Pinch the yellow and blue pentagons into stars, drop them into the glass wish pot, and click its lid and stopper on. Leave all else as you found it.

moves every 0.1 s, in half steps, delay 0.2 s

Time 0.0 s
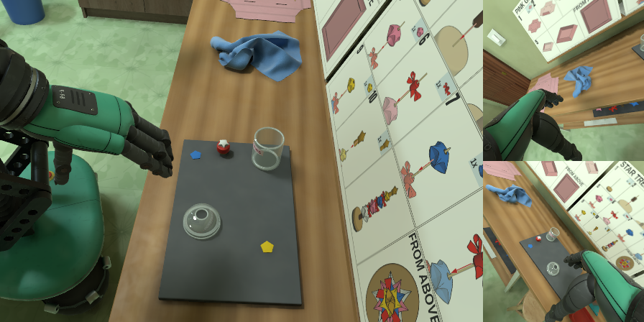C550 R466593322500600501594500534096t515488623i521606624m504606625r487607622l472604602e397476313 L449583440500600501406500466096t515512623i521394624m504394625r487393622l472396602e377591473

hold
Rm500498500
Ri498500500m500481499r500489501l500498501
Ri496500500m500456485r500458494l502476507
Ri495500500m502445462r502436467l506446496
Rm502458456r503449447l507439468
Ri498500500m502482468r502476456l504462454
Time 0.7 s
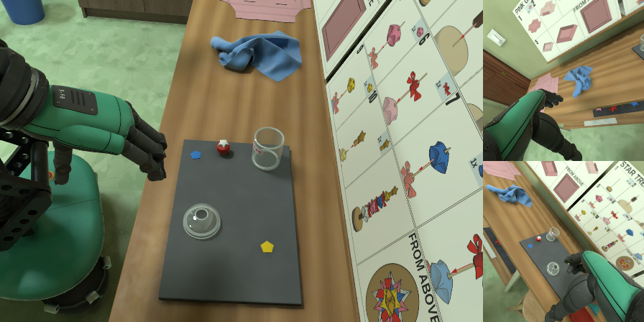C550 R466593322500600501594500534086t515488623i518605624m504573618r487578620l473590608e397476313 L449583440500600501406500466096t515512623i521394624m504394625r487393622l472396602e377591473

Rl502488463
Rm500499494l500500483
Ri500499500m500500496r500501495l501500494
R512508497498498495500t500506501i500494501
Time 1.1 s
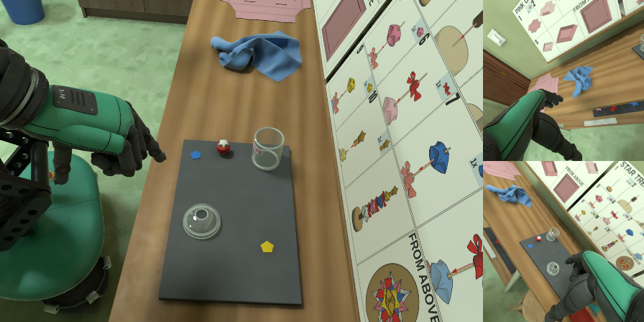C550 R466593322500600501594500534072t515488623i516605624m506544578r490539571l478539563e397476313 L449583440500600501406500466096t515512623i521394624m504394625r487393622l472396602e377591473

R532522492494496489500t500511501i500489501
R554540486490494483500t500512501i499485498
R573554481485490479500t500511499i499486492e470658381
R587564484483488478500t500511494i500487485
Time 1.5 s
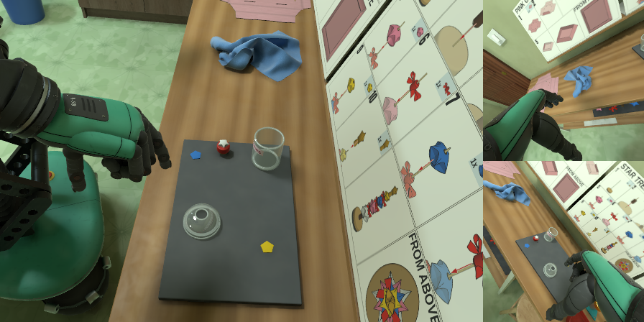C550 R471596321505600498593496535059t515496624i516596625m506544575r490540566l479539559e394481306 L449583440500600501406500466096t515512623i521394624m504394625r487393622l472396602e377591473

R596566484479490478500t500513485i501489485
R600562490475494481500t501511484i502490491
R598550494471502486500t501508488i502490497
R597546495471510492500t501510495i501494500
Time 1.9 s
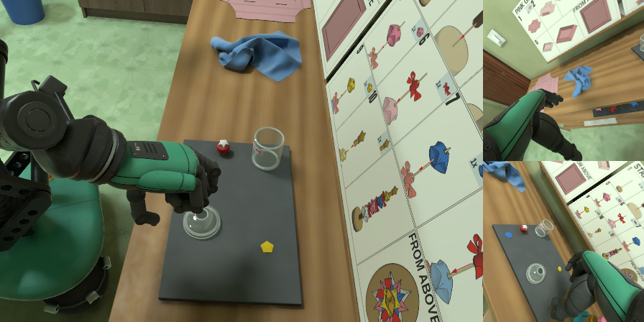C550 R490609317520597486589488544034t516512615i516578609m506544575r490540566l479539559e394512288 L449583440500600501406500466096t515512623i521394624m504394625r487393622l472396602e377591473

R597552497468516498500
R589556500470520500500t500505499i501494498m500500499r500500499l500500499
R571552502476520501500t500497500i500498500r500499500l500501500
R549542501482514501500t500501500i500499500r500499500
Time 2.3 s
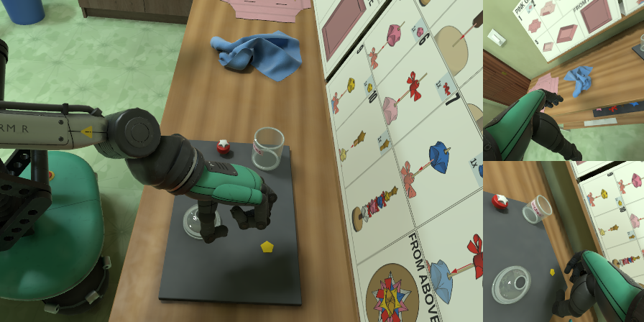C550 R510620316521591465592494539020t517522607i517570608m506544575r490540566l479539559e406538291 L449583440500600501406500466096t515512623i521394624m504394625r487393622l472396602e377591473

R529532499487506499500t500503500r500500501l500500501
R512520497t500507498i501493497m500500499r500501499l500500499
R502510496t500501500i500501500m500500501r500501500l500499500 L498498499
Rt501500500
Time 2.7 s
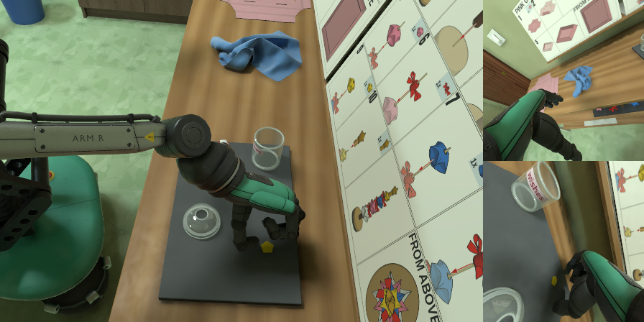C550 R519628316517587454595499532017t517524607i517568608m506544574r490540566l479539559e415554300 L449583440500600501406500466096t515512623i521394624m504394625r487393622l472396602e377591473

R500500500t500499501m500500501
hold
hold
hold
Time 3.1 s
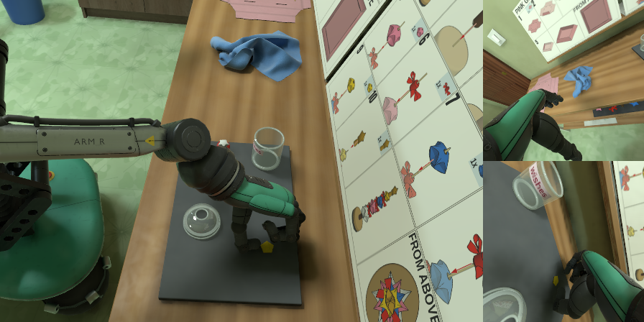C550 R519629316518587453595498532016t517525607i517569608m506544574r490541566l478539559e415555301 L449583440500600501406500466096t515512623i521394624m504394625r487393622l472396602e377591473

R501506498
R499512497
R498516499500498500500
R500514500
R500512500
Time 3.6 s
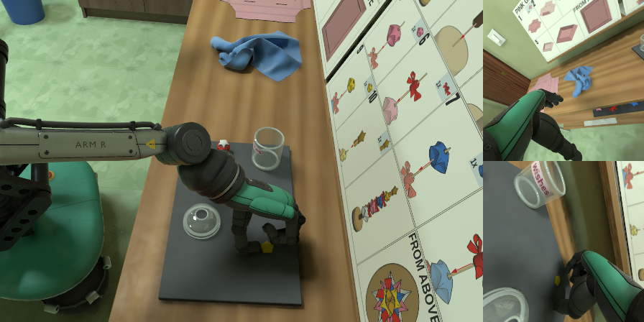C550 R519631315518587453595498532016t517525607i517569608m506544574r490541566l478539559e415555301 L449583440500600501406500466096t515512623i521394624m504394625r487393622l472396602e377591473

R500508500
hold
Ri500499500
Rt501500500
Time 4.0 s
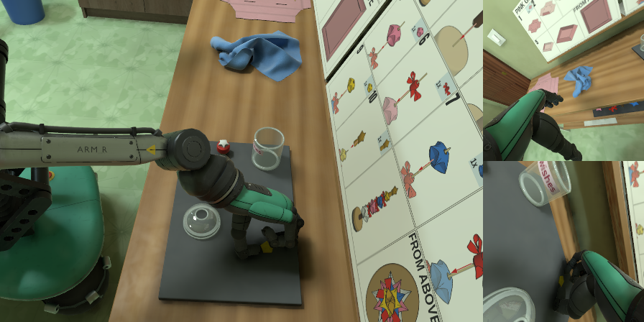C550 R519633315518587453594498533016t517525606i517569608m506544574r490541566l478539559e415557302 L449583440500600501406500466096t515512623i521394624m504394625r487393622l472396602e377591473

hold
Rt501503500i500497500
R499502502t501505500i500495500
R497500503
Ri501495500
Ri500495500
R500502500t500501500i500495500
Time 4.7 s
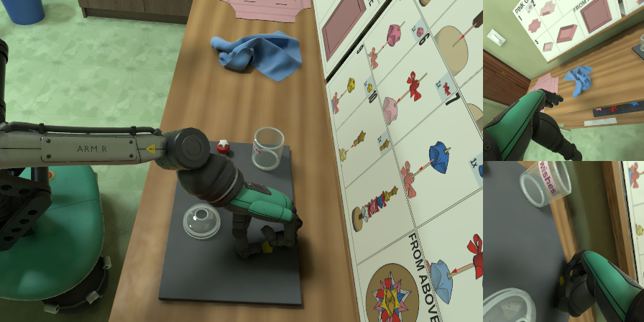C550 R519633316518587453594498533010t517529606i517565608m506544574r490541566l478539559e415557302 L449583440500600501406500466096t515512623i521394624m504394625r487393622l472396602e377591473

Rt500502500i501495500
Rt500503500i501495500
Rt500503500i501495500
Ri500497500
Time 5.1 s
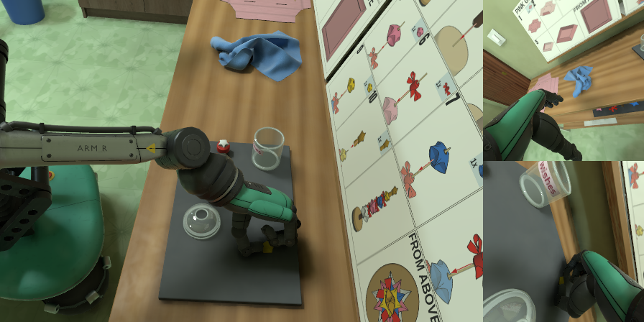C550 R519633316518587454594498533006t517531606i518561608m506544574r490541566l478539559e415557302 L449583440500600501406500466096t515512623i521394624m504394625r487393622l472396602e377591473

Rt501502498i501496498m500500499r500500499l501501500
Rt501506496i501492495m500500497r500500497l501501498
Rt501509495i502490494
Rm500500497r500500497l501500497
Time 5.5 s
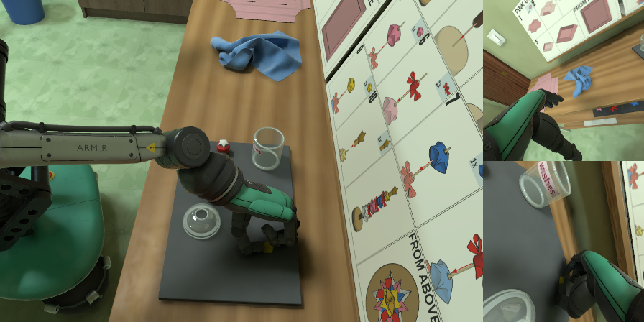C550 R519633316518587454594498533005t518532606i518560608m506544574r490541566l479539559e415557302 L449583440500600501406500466096t515512623i521394624m504394625r487393622l472396602e377591473

Rt501509496i502490495m500500497r500500497
Rm500500497l500500498
Rm500500497r500500497l500500498
Rm500500497l500500498
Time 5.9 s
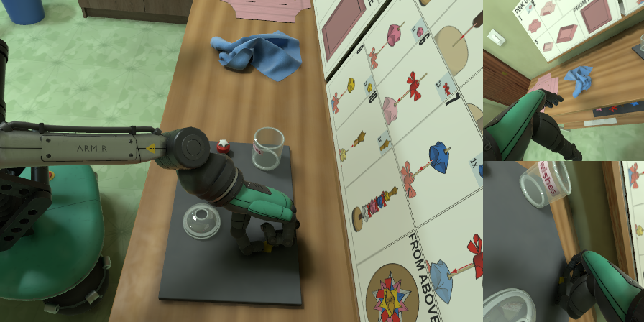C550 R519633316518587453594498533004t517533606i518560608m506544570r490540562l479539556e415557302 L449583440500600501406500466096t515512623i521394624m504394625r487393622l472396602e377591473

hold
Rm500500497r500501497l500501498
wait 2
Rm500501498r500501498l500501498
R500502500
hold
Rr499502499l500501500
hold
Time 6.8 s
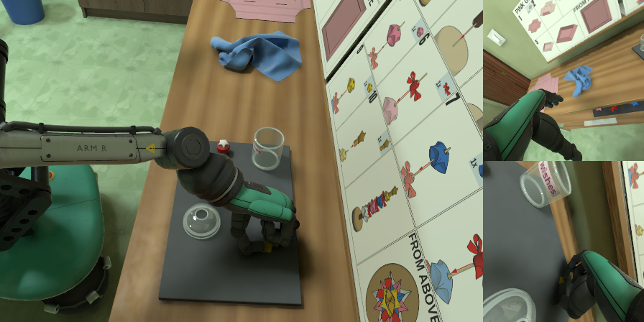C550 R519633316518587453594498533004t517533606i518560608m506545563r490542556l478541551e415557302 L449583440500600501406500466096t515512623i521394624m504394625r487393622l472396602e377591473

hold
hold
R498500499
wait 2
Rt501508496i502490495
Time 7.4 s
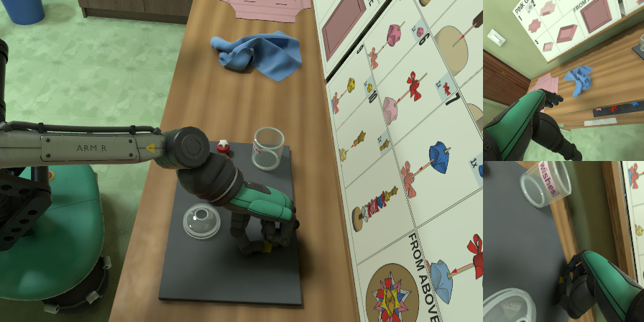C550 R519633316518587453594498533004t517533606i518560608m506545563r490543556l478542551e415557302 L449583440500600501406500466096t515512623i521394624m504394625r487393622l472396602e377591473

Rt501509496
Rt501506497i502492496
Rt501507497
Rt501508496i502490495
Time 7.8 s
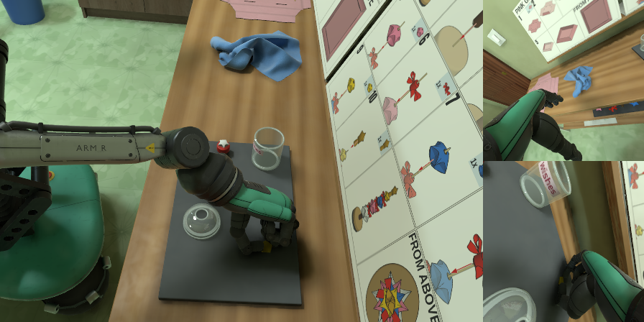C550 R519633316518587453594498533004t517533606i518560608m506545563r490543556l478542551e415556302 L449583440500600501406500466096t515512623i521394624m504394625r487393622l472396602e377591473

Rt501509495
Ri501489494
Rt501507497i501492496
R500500500t500502499i500497499
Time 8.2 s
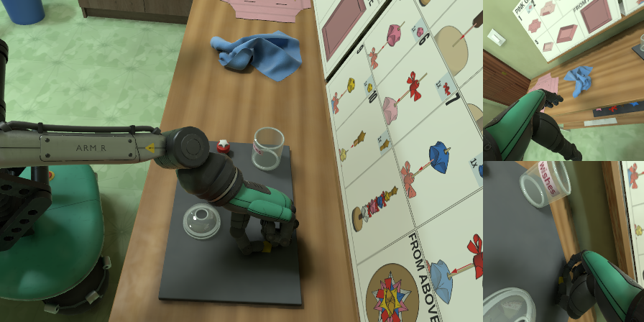C550 R519632316518587453594498533004t518533606i519560608m506545563r490543556l478542551e415556302 L449583440500600501406500466096t515512623i521394624m504394625r487393622l472396602e377591473

Rt500499500i501501500
R500498500t500498500i500502500
R500496500500498500500t500497501i500503500
R500488500500490500500t500497500i500504500m500500501
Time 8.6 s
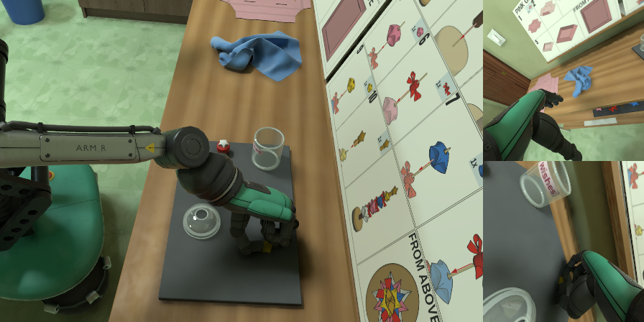C550 R519633316518587453594498533004t518533606i519560608m506545563r490543556l478542551e415556302 L449583440500600501406500466096t515512623i521394624m504394625r487393622l472396602e377591473

R500482500500478500500t500493502i499507500m500499505r500499502l500500503
R500484500500462500500t500495501m500500506r500498506l501498505
R500490500500450500500t499496500i498504500m500500506r500498504l501497506
R499496497500452500500m500500506r500498506l501499503
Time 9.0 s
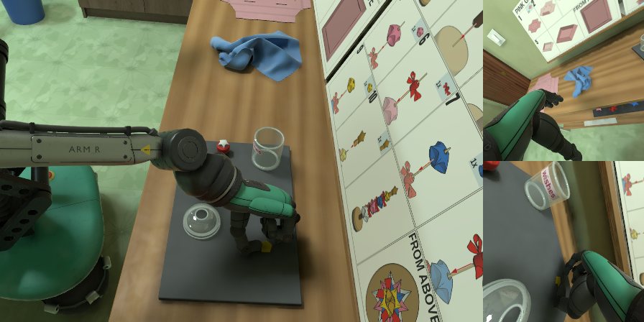C550 R519630316523587456590498543013t517527607i519566608m506544566r490543557l478542552e414554300 L449583440500600501406500466096t515512623i521394624m504394625r487393622l472396602e377591473

R499498497502462501500t500500499m500499505r500499505l500500502
R501498498502466501500l500500502
R501498498500468500500m500500502
R501498498500468500500r500500501
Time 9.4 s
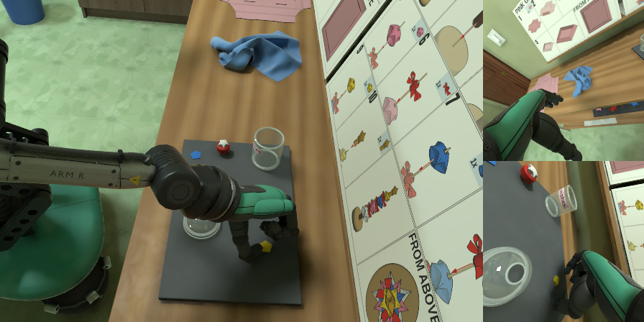C550 R520630316535587465572498569016t517525606i517569608m506544573r490540564l478540557e413549298 L449583440500600501406500466096t515512623i521394624m504394625r487393622l472396602e377591473

R499500502500466500500l501500501
R499500502500464500500
R499502502500464500500l501499501
R500502500502464501500
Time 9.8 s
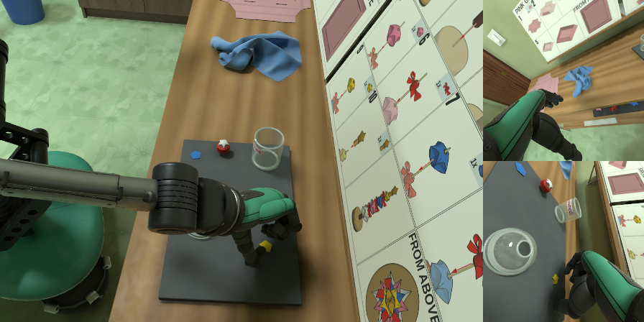C550 R520629316543586474554499584016t517525606i517569608m506544574r490540566l479540559e414550298 L449583440500600501406500466096t515512623i521394624m504394625r487393622l472396602e377591473

R499504502502472501500
R500504500501482498500
R498502499498490499500
R498502499
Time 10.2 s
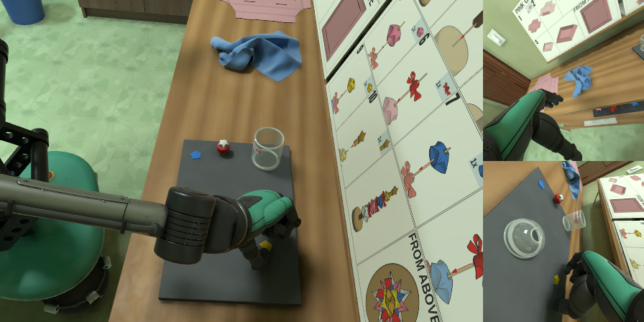C550 R520630317547587485534498594016t517525606i517569608m506544574r490540566l479539560e415555301 L449583440500600501406500466096t515512623i521394624m504394625r487393622l472396602e377591473

hold
hold
hold
R500506500
R498512499502502501500
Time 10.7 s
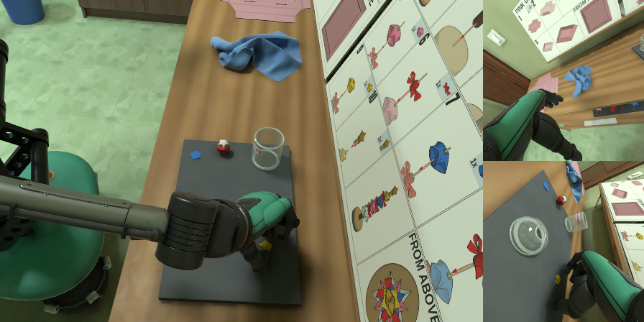C550 R520630317548587486531498595016t517525606i517569608m506544574r490540566l479539560e415556302 L449583440500600501406500466096t515512623i521394624m504394625r487393622l472396602e377591473

R497514501
R497510501
hold
hold
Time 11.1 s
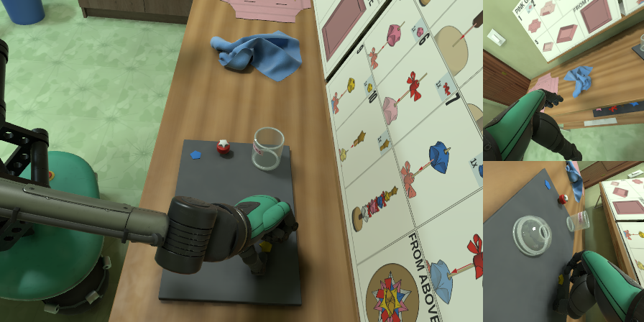C550 R520633317548587486532498595016t517525606i517569608m506544574r490540566l479539560e415557302 L449583440500600501406500466096t515512623i521394624m504394625r487393622l472396602e377591473

R498500499t501505500i501495500
R496498500
Rt500504500i501495500
Rt500502500i501495500
Ri500495500
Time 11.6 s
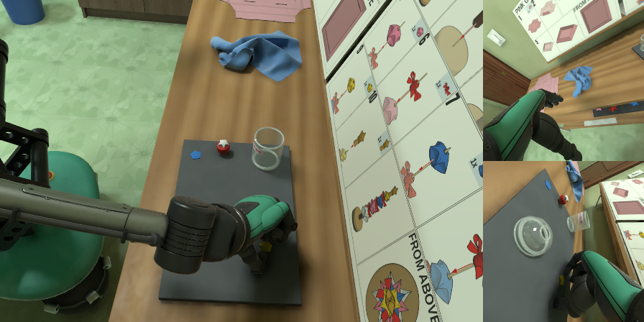C550 R520633317548587486532498595011t518529606i518566608m506544574r490540566l479539560e415557302 L449583440500600501406500466096t515512623i521394624m504394625r487393622l472396602e377591473

Rt500501500i500495500
Rt500503500i500495500
Rt500504500i501495500
Rt500504500i501494500
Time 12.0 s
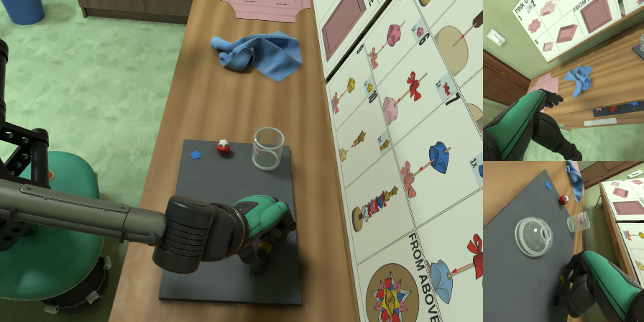C550 R519633317548587486532498595006t518531606i518560608m506544574r490540566l479539560e415557302 L449583440500600501406500466096t515512623i521394624m504394625r487393622l472396602e377591473

Rt500501499i500498499
Rt500505497i501494496m500500498r500500498l500501498
Rt501509495i502491494m500500497r500500497l500500497
Rt501510495i502490494m500500497l501500497
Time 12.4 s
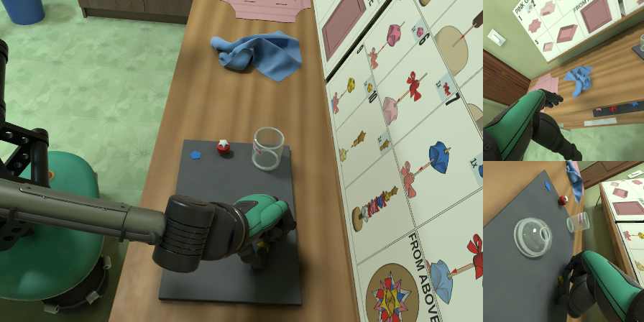C550 R519632317548587486532498595003t517532607i518558609m506544574r490540566l479539560e415557302 L449583440500600501406500466096t515512623i521394624m504394625r487393622l472396602e377591473

Rt502510495i502490495m500500497r500500497l501501497
Rt501508497i501492496m500500497r500500497l501501498
Rt501504498i501495498m500500497l500500498
Rt501503499i500496499m500500497r500501498l500501498
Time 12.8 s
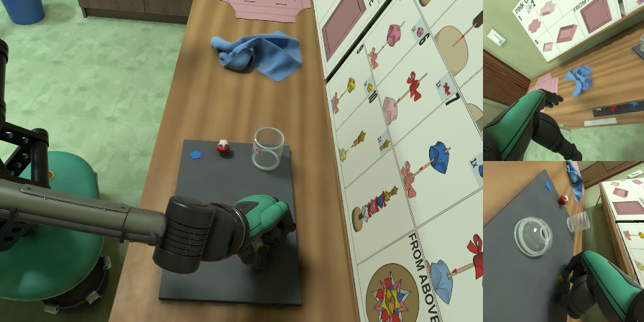C550 R519632317548587486532498595001t517534606i519556608m506544571r490540563l479539556e415557302 L449583440500600501406500466096t515512623i521394624m504394625r487393622l472396602e377591473

Rt501503498l500500499
Rm500500499r500501500
Rm500500501l500500501
hold
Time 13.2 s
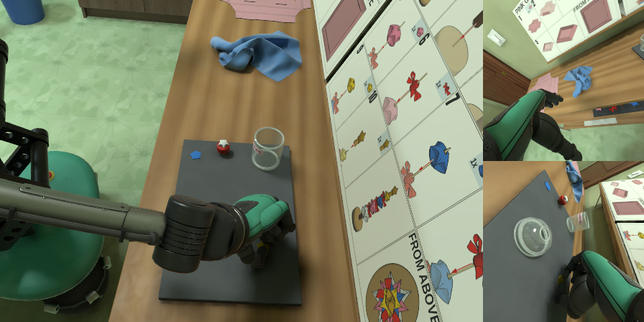C550 R519632317548587486532498595001t518534606i519555608m506544567r490541560l479540554e415557302 L449583440500600501406500466096t515512623i521394624m504394625r487393622l472396602e377591473

hold
R500502500500508500500m500500501
R501502498498518499500
R501502498498530499500m500500499
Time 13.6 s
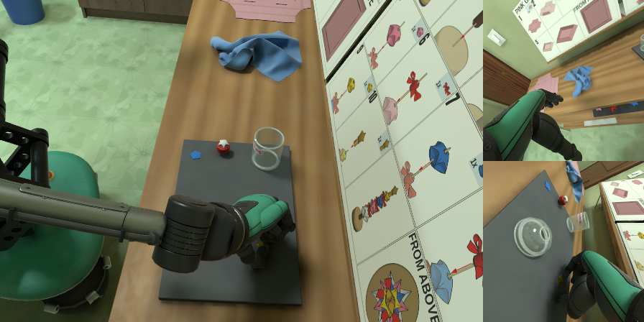C550 R519632317548587486532498595001t518534606i519556608m506544568r490541561l478540555e415557302 L449583440500600501406500466096t515512623i521394624m504394625r487393622l472396602e377591473

R501502498500540500500r500500499l501500499
R499502497500540500500r500501498
R499502497500534500500m500500498
R500502500500530500500i501497498m500501498l500501499
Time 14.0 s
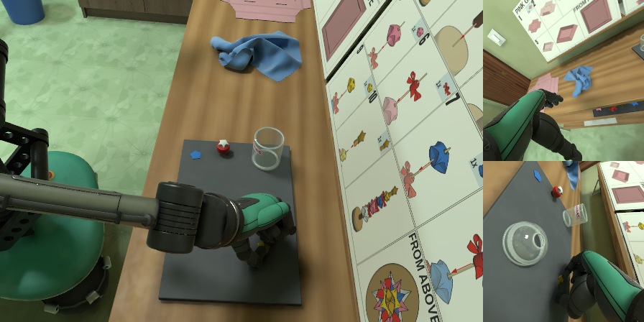C550 R519632316544587476550498587000t518534606i519556608m506544567r490541560l478540555e413553299 L449583440500600501406500466096t515512623i521394624m504394625r487393622l472396602e377591473

R500502500500530500500
R500502500500530500500r500500499
R500502500501530498500i500498499
R500502500500536500500
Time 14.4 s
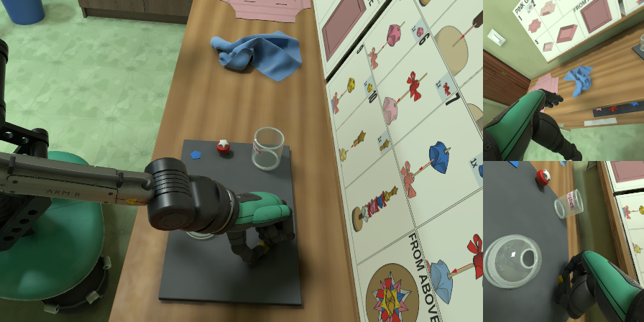C550 R519632316537587467568499573001t518534606i519556608m506545565r490542559l479541553e414549298 L449583440500600501406500466096t515512623i521394624m504394625r487393622l472396602e377591473

R501502498500544500500
R501500498498548499500
R501500498499548497500t501502499l500499500
R501500498499546497500m500500501
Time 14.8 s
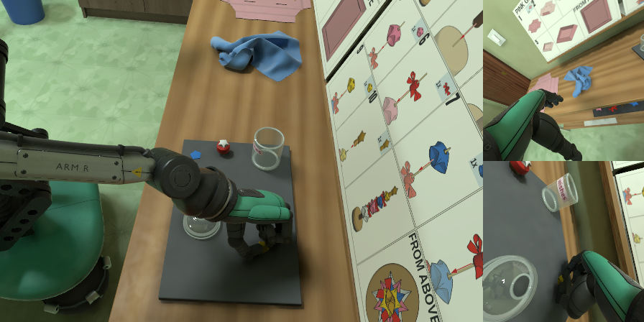C550 R518632315527587459585498553001t518534606i519556607m506545565r490542558l478541553e414551299 L449583440500600501406500466096t515512623i521394624m504394625r487393622l472396602e377591473

R501500498498546499500t501503499i501497500
R500500500500540500500
R500500500500530500500
R500502500499518502500
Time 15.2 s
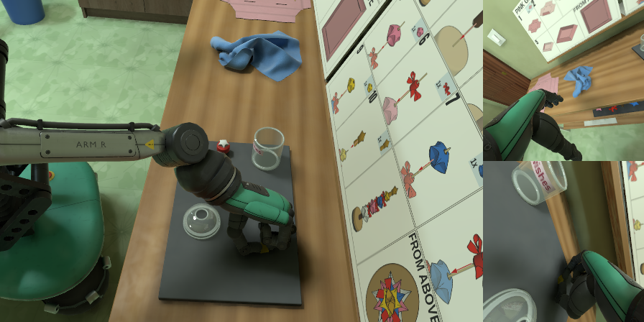C550 R518632315513587452598498522001t518534606i519556608m507545566r490542558l478540553e416556302 L449583440500600501406500466096t515512623i521394624m504394625r487393622l472396602e377591473

hold
hold
R498502499r500500501
R498500499t500501499i500499499r500500501
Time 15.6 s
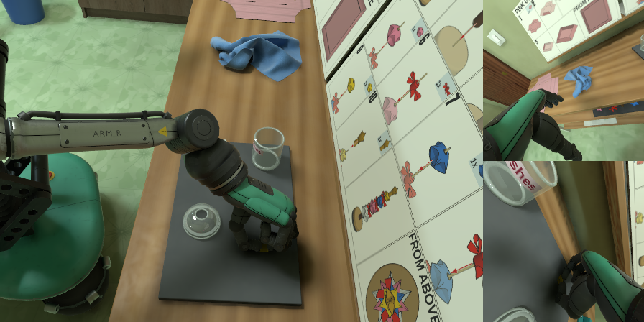C550 R518632315505587451600498507001t518534606i519556608m506545566r490542558l478540553e418559305 L449583440500600501406500466096t515512623i521394624m504394625r487393622l472396602e377591473

Rt500499500i500501500r500500499
R500498500498498499500r500500499
R500490500498488499500t500497500i500502500
R500484500500478500500t500497500i500503500r500500501
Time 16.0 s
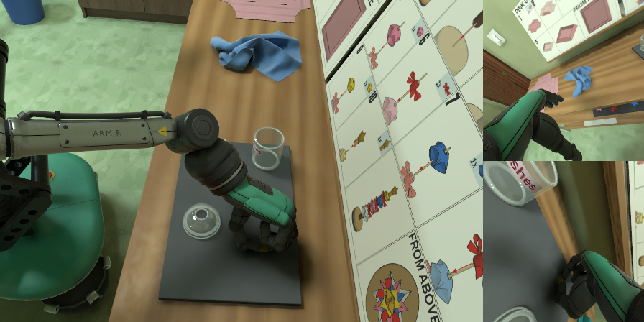C550 R518632315505587451600498507001t518534606i519556608m506545566r490542559l478540553e418559305 L449583440500600501406500466096t515512623i521394624m504394625r487393622l472396602e377591473

R500486500502464501500t500492500i499510500m500499504r500499504l500500502
R500490500502450501500t499492501i498511500m500499505r500499504
R498494499500444500500t499495500m500500506r500499504l501498503
R498498499500444500500t499499500m500500504r500499504l501498503
